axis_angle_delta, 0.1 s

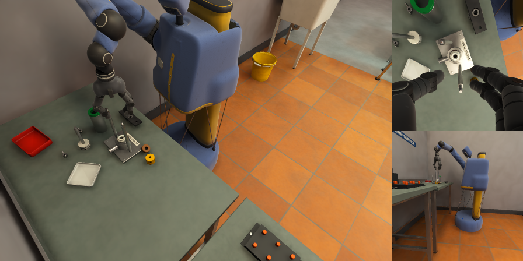R 537 237 1034, 2 -3 -100, -96 28 -2, 48, tips 0 -36 177, 15 35 178, -15 35 178. Base. Camera 705 942 1697, -42 -50 -76, -79 61 4

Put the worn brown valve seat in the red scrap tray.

position: -1.3 1.6 1.4; rotation: -0.22 -0.04 0.97 8.9; gripper: 4.9; thumb: 0.0 0.0 0.0; index: 0.0 -0.1 0.0; middle: 0.0 -0.1 0.0
base: 0.0 0.0 0.0
